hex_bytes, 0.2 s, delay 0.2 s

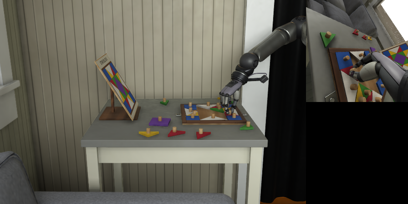R 282 376 1222, 0 100 -1, -87 0 -49, 2, tips 13 29 104, 13 49 105, 6 38 53, -8 36 47. Base. Camera 406, -1 27 96, 100 2 0

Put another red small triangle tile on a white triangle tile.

7F57FA81D800800800FFF800800800800800800800800800800800800800800800
